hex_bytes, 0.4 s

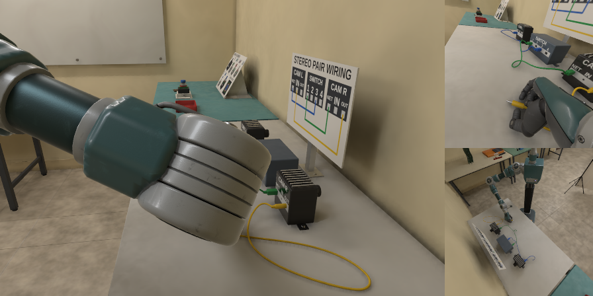R -46 467 669, -36 89 29, 54 -6 84, 12, tips 18 28 105, 17 66 108, 6 43 74, -10 40 66, -22 39 60. Base. Camera 463, 0 37 93, 100 0 0

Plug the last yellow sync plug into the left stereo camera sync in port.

80180280B800800800F178088487EE8017C3800800800800800800800800800800800800800
